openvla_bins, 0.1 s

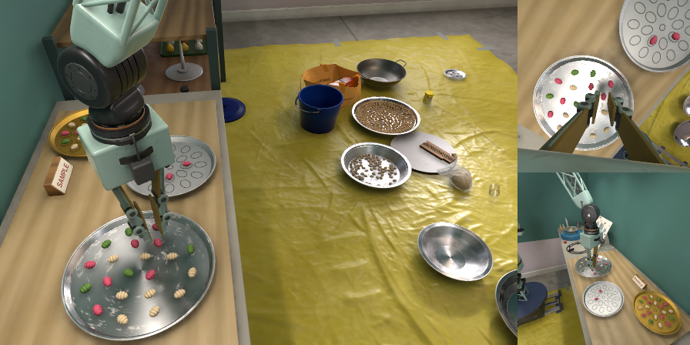R -207 105 756, 0 73 68, 82 -40 42, 21. Camera 658, 0 -73 -68

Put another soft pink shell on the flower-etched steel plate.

128 128 128 128 128 128 30
